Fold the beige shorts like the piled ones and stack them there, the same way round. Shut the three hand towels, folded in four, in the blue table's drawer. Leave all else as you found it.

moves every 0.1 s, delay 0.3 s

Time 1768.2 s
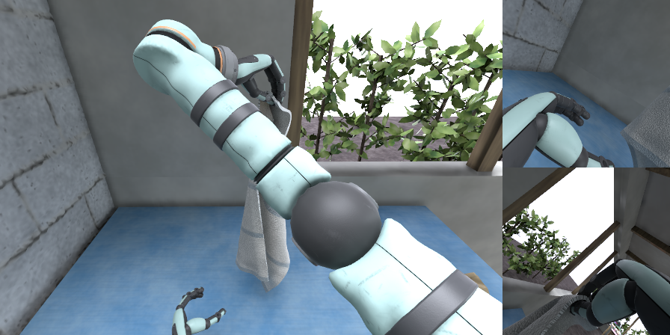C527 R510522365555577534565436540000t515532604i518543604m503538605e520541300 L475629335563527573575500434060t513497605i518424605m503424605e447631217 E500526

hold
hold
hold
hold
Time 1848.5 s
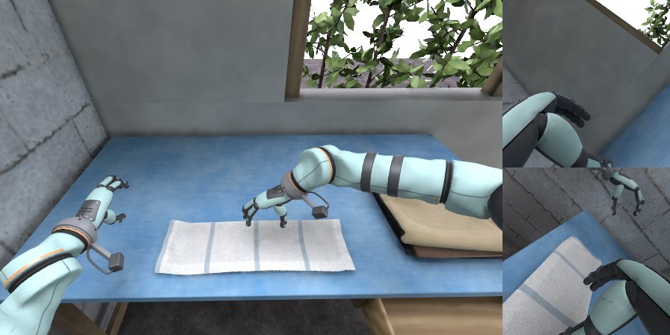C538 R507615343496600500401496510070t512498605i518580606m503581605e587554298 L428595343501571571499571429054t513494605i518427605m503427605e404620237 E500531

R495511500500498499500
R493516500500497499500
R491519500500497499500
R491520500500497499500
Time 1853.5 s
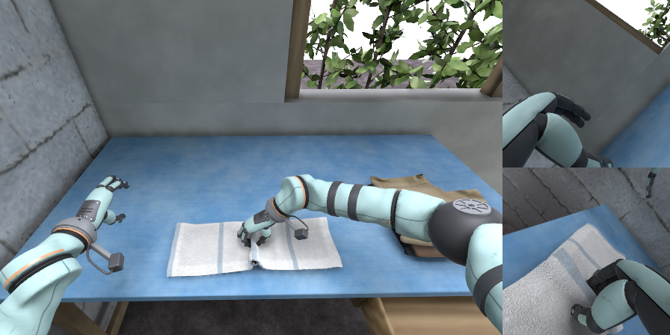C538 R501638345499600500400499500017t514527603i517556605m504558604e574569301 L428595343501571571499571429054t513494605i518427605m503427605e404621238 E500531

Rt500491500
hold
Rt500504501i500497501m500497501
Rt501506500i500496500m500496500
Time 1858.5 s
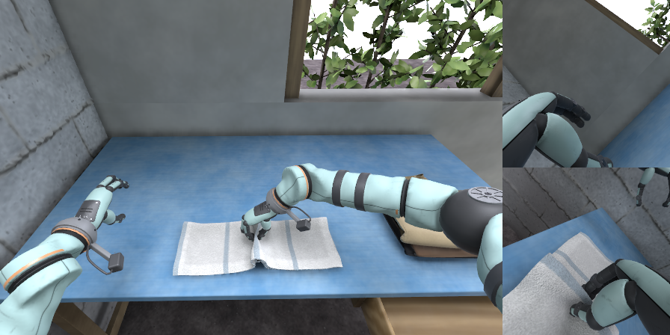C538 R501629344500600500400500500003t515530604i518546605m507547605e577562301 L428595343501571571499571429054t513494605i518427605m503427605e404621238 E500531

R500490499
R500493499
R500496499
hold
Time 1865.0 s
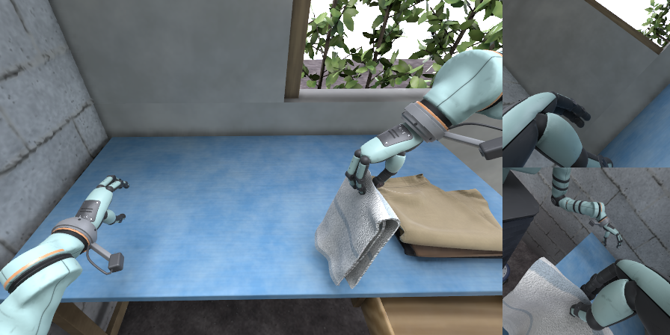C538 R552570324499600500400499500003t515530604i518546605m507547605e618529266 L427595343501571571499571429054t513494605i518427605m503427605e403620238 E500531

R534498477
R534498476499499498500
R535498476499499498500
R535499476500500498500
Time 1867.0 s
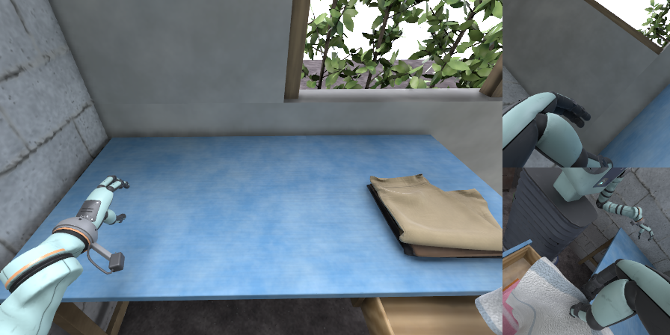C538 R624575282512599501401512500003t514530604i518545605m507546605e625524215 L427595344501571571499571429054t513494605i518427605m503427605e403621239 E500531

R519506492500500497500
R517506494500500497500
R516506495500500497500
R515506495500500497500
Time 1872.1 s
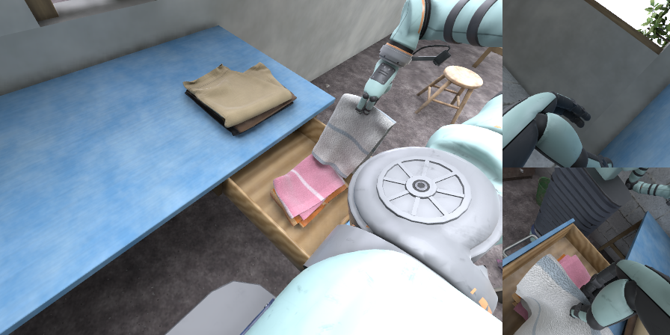C553 R580594367519597517429526434003t514529604i518545605m504546605e599520311 L367591270453571553547571447054t513494605i518427605m503427605e420616176 E457549

R495508492502500499500
R494508492501500499500i498474484
R494508492501500499500
R493509491501500499500
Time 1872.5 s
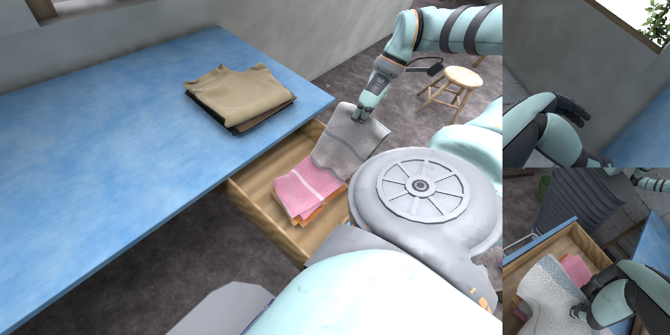C553 R578598365520596519429528435003t514529604i518545605m504546605e599520310 L367591270453571553547571447054t513494605i518427605m503427605e420616176 E457549

R492510491501500499500i498474484
R491510490502500499500
R490509489502500499500
R490509489501500499500t506541474
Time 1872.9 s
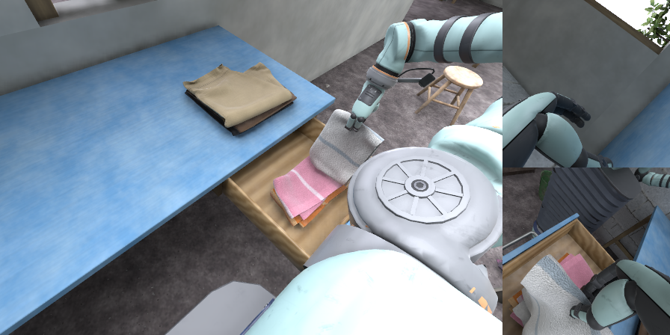C553 R575603362522595520430530435003t513529604i517544605m504545605e599520310 L367591270453571553547571447054t513494605i518427605m503427605e420616176 E457549

R490510489501500499500
R490510489501500499500
R491510490501500499500
R491510490502500498500
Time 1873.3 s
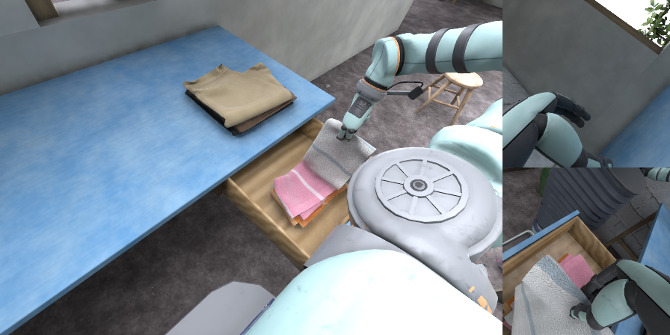C553 R571609358524595522430532436003t513529604i518544605m504545605e599520310 L367591270453571553547571448054t513494605i518427605m503427605e420616176 E457549

R491510490
R491510490501500499500
R490510490502500499500
R491510490502500499500
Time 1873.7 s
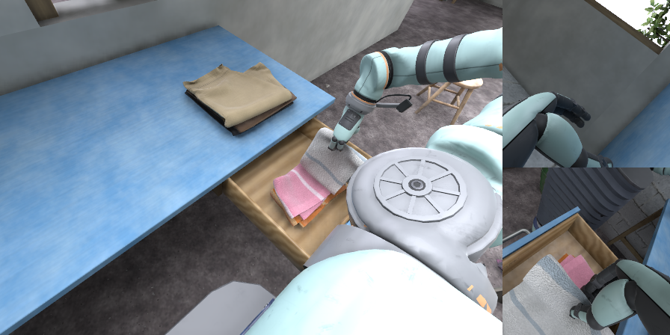C553 R567614354526594524431535437003t513529604i518544605m504545604e598521311 L367591270453571553547571447054t513494605i518427605m503427605e420616176 E457549

R491510490502500498500
R491510489
R491509490501500499500
R493506493501500499500
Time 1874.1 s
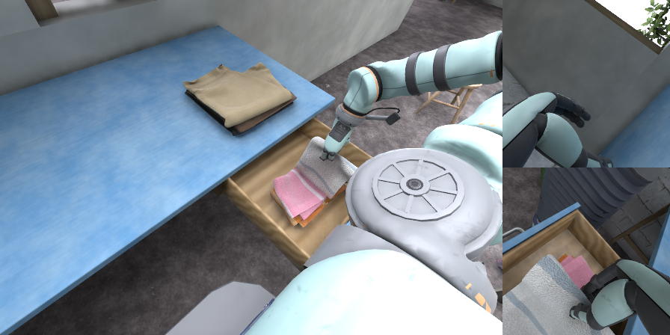C553 R563619350528593526432538437003t513529604i518544605m504545604e597521314 L367591270453571553547571448054t513494605i518427605m503427605e420616176 E457549

R496504495
R498501497
hold
hold
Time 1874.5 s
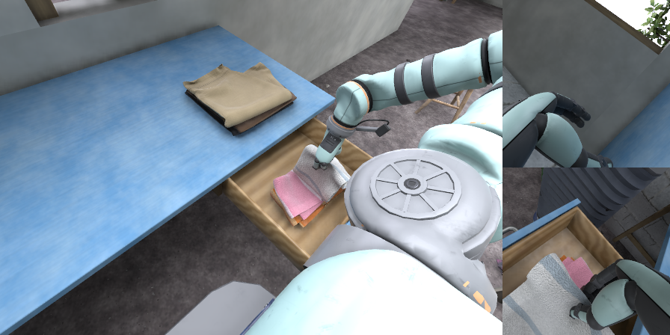C553 R559624347529592527433540438003t513529604i518544605m504545604e596522316 L367591270453571553547571447054t513494605i518427605m503427605e421616176 E457549

hold
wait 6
R498501496501500499500
R495505494
R492508492501500499500
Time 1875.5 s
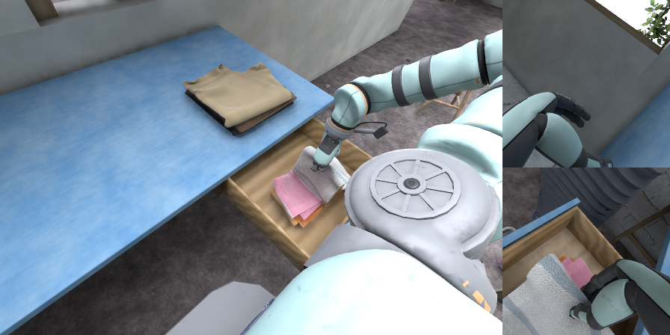C553 R559624347529592527433540438003t513529604i518544605m504545604e596522316 L367591270453571553547571448054t513494605i518427605m503427605e421616176 E457549

R491510490502500498500
R491511490
R490511489502499499500
R490510489
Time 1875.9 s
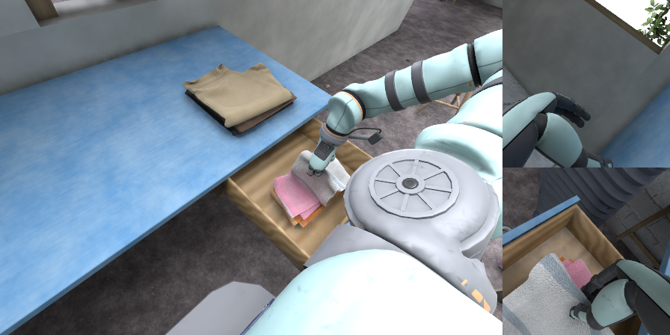C553 R556628344531590529433543439003t513529604i518544605m504545604e594524319 L367591270453571553547571447054t513494605i518427605m503427605e421616176 E457549

R490510490501500498500
R491510490502500498500
R491509490502500499500
R491508491501500499500
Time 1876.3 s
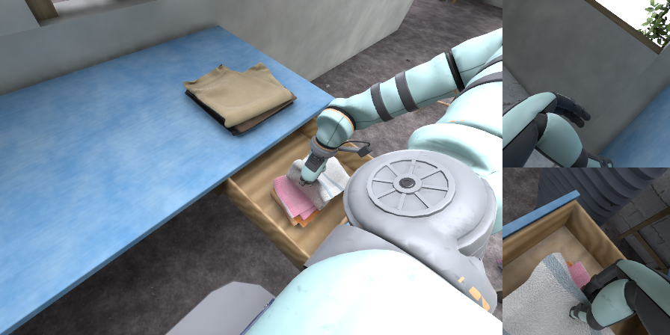C553 R551633340533589531435545439003t513529604i518544605m504545604e591527324 L367591270453571553547571448054t513494605i518427605m503427605e421616176 E457549

R492508491501500499500
R492508491502500499500
R492508492502500498500e489507511
R492508492m500486493
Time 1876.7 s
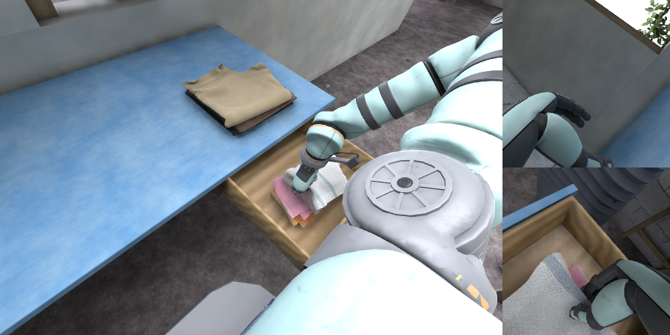C553 R547638336535588532436547440003t513529604i518544605m504545604e588530328 L367591270453571553547571448054t513494605i518427605m503427605e421616176 E457549

R492507492501500499500
R493507491502500499500
R493507492502500499500
R493507492501500498500
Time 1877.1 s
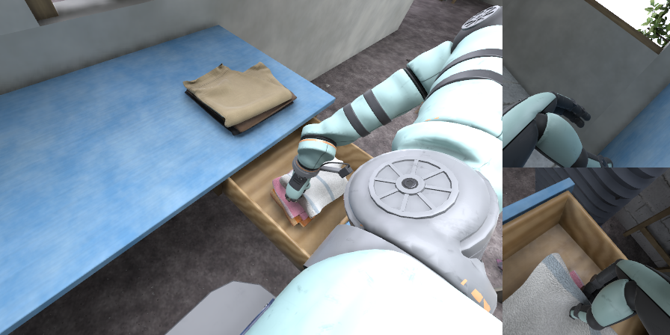C553 R544642333537587534437550441003t513528604i518543605m504544604e584534332 L367590270453571553547571447054t513494605i518427605m503427605e421616176 E457549

R493506493
R494504495501500499500
R497502496
R499500497
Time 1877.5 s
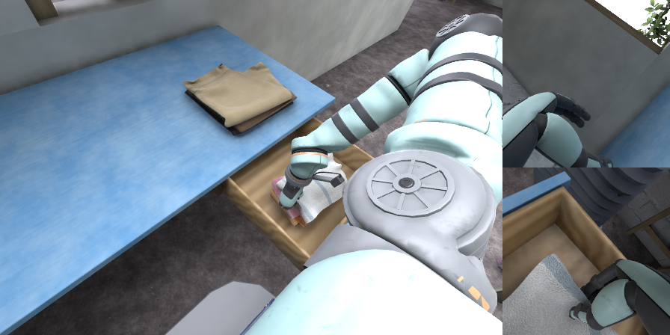C553 R541646330538585535438552442003t513528604i518543605m504544604e580538336 L367590270453571553547571448054t513494605i518427605m503427605e421616176 E457549

R500499498
hold
hold
hold
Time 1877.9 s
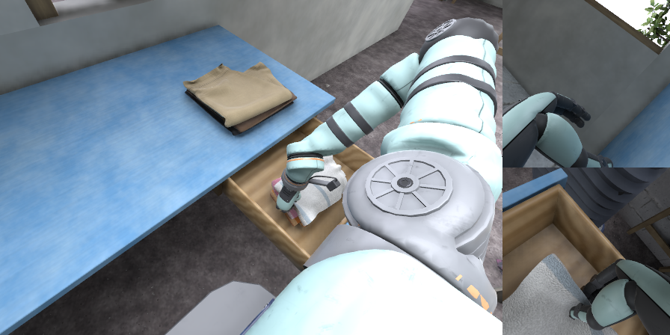C553 R540647329539585536438553442003t513528604i518543605m504544604e579539337 L367590270453571553547571448054t513494605i518427605m503427605e421616176 E457549

hold
Rt505539477i498477486m500488493
Rt502525490i499489494m500496497
Rt500506498i500504500m499505500
Rt499498500i500509501m499508501
Ri501508501m499508501
Rt499497500i501506500
Rm500502500
Ri500500499m500499500
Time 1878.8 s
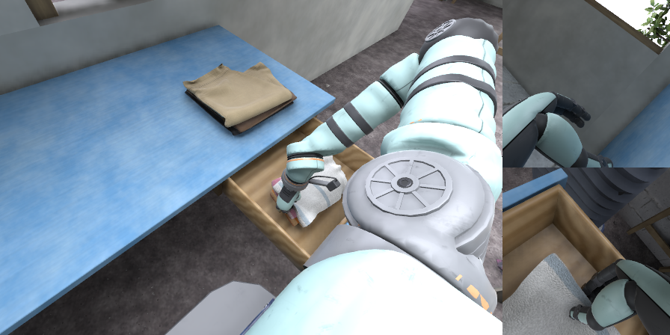C553 R540647329539585536438553442012t513527605i517552606m503552605e579539337 L367590270453571553547571448054t513494605i518427605m503427605e421616176 E457549

Rt500495500i500504500m500504500
Rm500505500
hold
hold
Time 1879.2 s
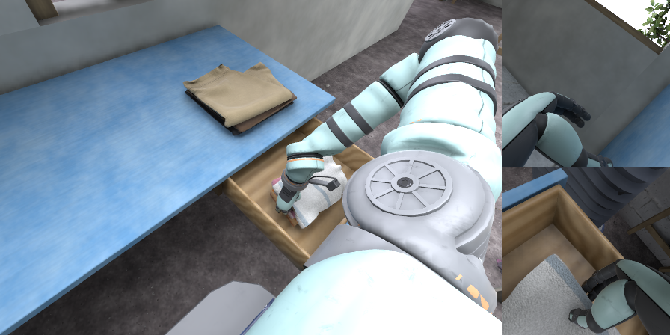C553 R540647329539585536438553442016t512525604i518554605m503554605e579539337 L367590270453571553547571448054t513494605i518427605m503427605e421616176 E457549

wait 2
Rt500495500i500505500m500504500
Rm500505500
Rt500495500
hold
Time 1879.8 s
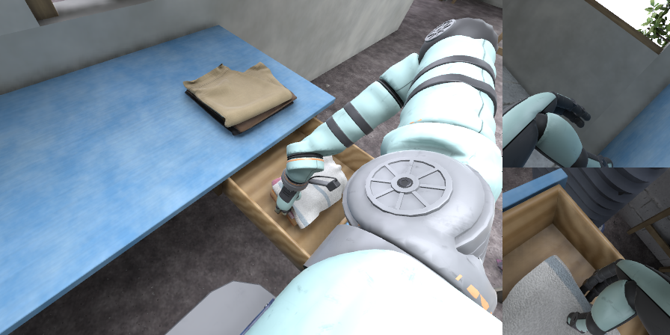C553 R540647329539585536438553442025t512521604i518558605m503559605e579539337 L367590270453571553547571448054t513494605i518427605m503427605e421616176 E457549

hold
hold
Rt501497500i500503500m500503500
hold
hold
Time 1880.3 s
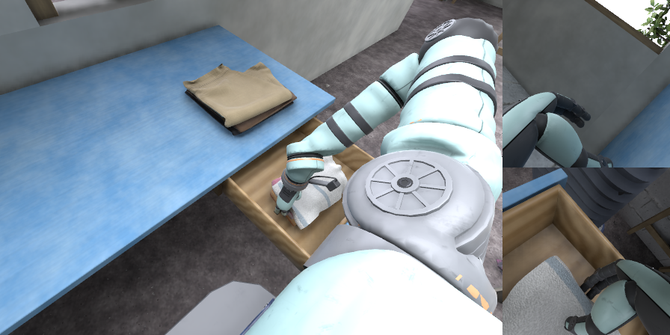C553 R540647329539585536438553442036t512515604i518563605m503564605e579539337 L367590270453571553547571448054t513494605i518427605m503427605e421616176 E457549

hold
Rt500499500
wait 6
R500499500
hold
hold
hold
R499498497
R497497495
